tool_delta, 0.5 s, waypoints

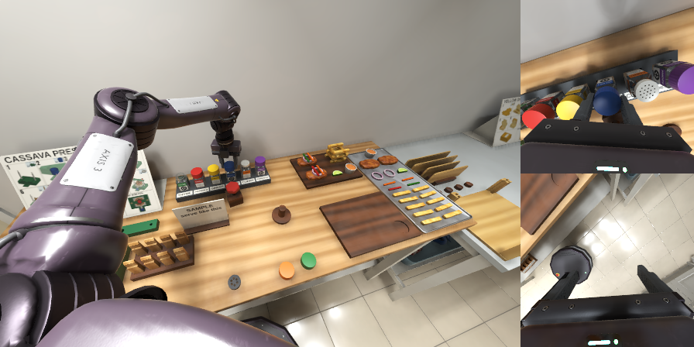R 580 351 32, 0 100 0, 94 0 -34, 110. L -136 509 568, 0 100 0, 100 0 -10, 47. Base. Head 20 44. Camera 619, 0 70 71, 100 0 0

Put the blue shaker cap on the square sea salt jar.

R501500500500500500500 L500500503500500631495 B500500500
